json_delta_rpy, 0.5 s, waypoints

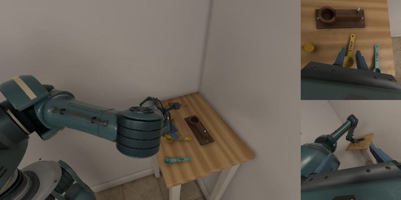R 288 -95 365, -1 99 -12, 94 -3 -33, 110. L 272 571 47, 39 32 -86, 63 -77 0, 32. Base. Camera 505 186 631, -53 55 -64, 77 64 -8

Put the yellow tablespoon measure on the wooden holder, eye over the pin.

{"right": {"position": {"x": 0.0, "y": 0.2, "z": 0.1}}, "left": {"position": {"x": 9.6, "y": 7.8, "z": -21.0}}, "base": {"forward": 0.1, "left": -0.1, "turn_left": 0.0}}
